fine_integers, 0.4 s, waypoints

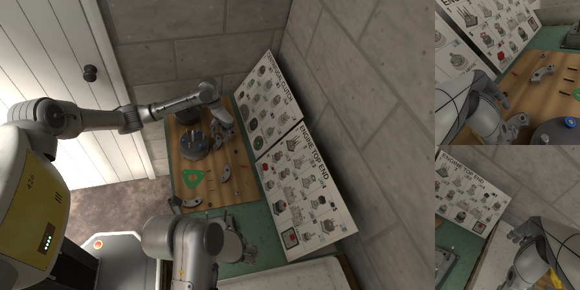R 554 -96 344, 0 0 -100, 100 0 0, 104, tips 9 -10 133, 25 112 135, 7 113 135, -11 113 131. L 590 457 69, -21 -18 -96, -88 47 11, 19, tips 15 -26 134, 17 -75 135, 7 -47 80, -11 -43 71. Base. Camera 511 -262 1041, 6 57 -82, 100 -7 2
55396,-9629,34428,22210,22215,-50,10370,876,-995,13308,2489,11224,13492,653,11267,13535,-1138,11307,13135,59029,45664,6871,14885,-24423,630,1851,1457,-2613,13391,1658,-7499,13546,699,-4668,8020,-1051,-4302,7120,0,0,0

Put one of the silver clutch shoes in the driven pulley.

55397,-9652,34430,22213,22217,-28,10370,876,-993,13308,2491,11221,13493,655,11266,13535,-1140,11305,13136,59031,45596,2926,14622,-24563,607,2035,1448,-2457,13390,1658,-7699,13546,694,-4681,8044,-1050,-4293,7161,-1,0,-6
